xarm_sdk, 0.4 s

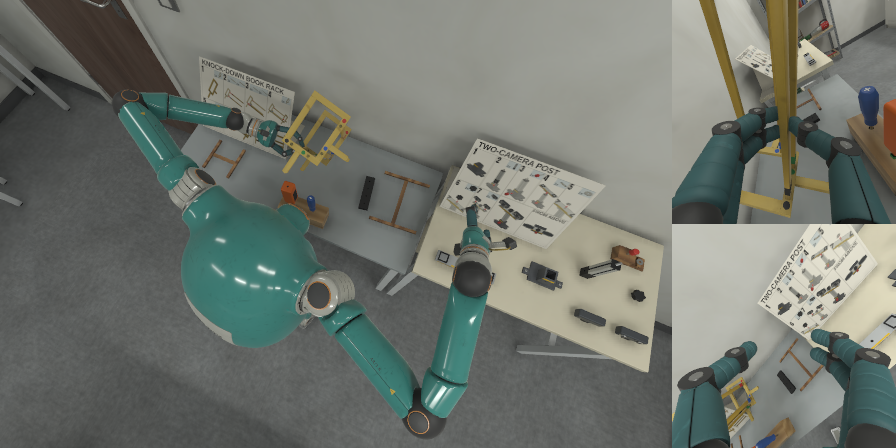R 417 -423 494, 81 14 -57, -30 -74 -60, 59, tips 0 -39 145, 12 37 146, -12 37 147. L 394 178 284, 34 -91 -25, -82 -16 -55, 3, tips 0 11 144, 12 -9 146, -12 -8 145. Base. Camera -37 -311 1295, 27 20 -94, 62 -79 1
right.set_servo_cartesian([416.8, -423.3, 493.5, -133.8, -34.1, -52.1])
right.set_gripper_position(399)
right.move_thumb(0.0, -39.0, 145.1)
right.move_index(11.5, 37.2, 146.1)
right.move_middle(-11.5, 37.5, 146.7)
left.set_servo_cartesian([393.8, 178.2, 284.5, -114.3, -52.7, -139.5])
left.set_gripper_position(17)
left.move_thumb(0.0, 11.4, 144.3)
left.move_index(11.5, -8.9, 146.2)
left.move_middle(-11.5, -7.7, 145.0)
base.move(0.0, 0.0, 0.0)

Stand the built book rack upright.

right.set_servo_cartesian([416.8, -423.3, 493.6, -133.9, -34.1, -52.1])
right.set_gripper_position(402)
right.move_thumb(0.0, -38.5, 145.1)
right.move_index(11.5, 37.6, 146.1)
right.move_middle(-11.5, 37.3, 146.6)
left.set_servo_cartesian([402.5, 130.2, 287.9, -106.4, -36.3, -144.7])
left.set_gripper_position(3)
left.move_thumb(0.0, -17.7, 126.2)
left.move_index(11.5, 19.2, 129.2)
left.move_middle(-11.5, 13.0, 134.2)
base.move(0.1, -0.2, 0.0)
